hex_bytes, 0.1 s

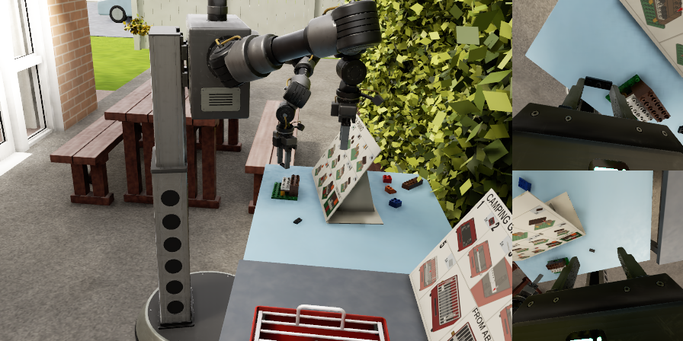R 270 486 1349, 0 100 0, -13 0 -99, 70. L 128 738 1772, 0 100 0, 45 0 -89, 47. Base. Camera 804, 1 40 92, 100 -3 0

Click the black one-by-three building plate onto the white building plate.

8008008008008008005D67C88907C080B7FF892AAD800800800
